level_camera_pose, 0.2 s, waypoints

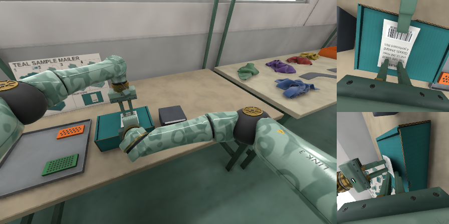R -163 379 359, -39 47 79, 16 88 -44, 10. L -195 389 447, 4 99 -12, -95 0 -32, 24. Base. Head 0 41. Camera 1283, 0 65 76, 100 0 0
R459595340461547579516588456010 L451597362504599488405500468024 B500500500 E500500

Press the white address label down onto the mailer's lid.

R459595340461548579516588455010 L451598362504599487405499468024 E499500
